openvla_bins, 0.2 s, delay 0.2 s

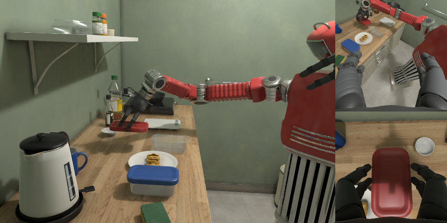R -184 49 1135, -56 79 26, 5 -28 96, 87, tips 18 -52 147, 18 52 146, -18 55 146, -18 -55 146. L 416 -96 662, -35 36 86, 87 -22 44, 126, tips 18 74 147, 18 -74 147, -18 -74 147, -18 74 147. Camera 494, 4 -96 -27

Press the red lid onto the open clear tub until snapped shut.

162 129 126 133 127 130 177 128 128 128 128 128 128 128 127 128 128 129 128 128 128 128 128 128 128 255 128 128 128 128 128 128 128 128 128 128 128 128
